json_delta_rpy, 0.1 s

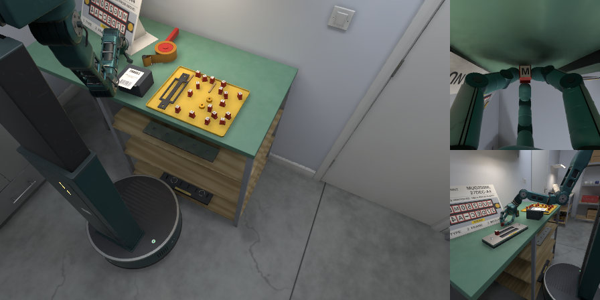R 488 336 927, 8 78 -62, -82 40 40, 16, tips 0 -17 152, 15 9 152, -13 8 152. Base. Camera -354 -683 1836, 52 21 -82, 44 -90 5

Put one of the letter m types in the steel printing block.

{"arm": {"position": {"x": 0.9, "y": -0.1, "z": 12.5}, "rotation": {"roll": 1.3, "pitch": 1.2, "yaw": -2.0}, "grip": 0.01, "middle": {"middle_x": -1.6, "middle_y": 1.1, "middle_z": 0.5}}}
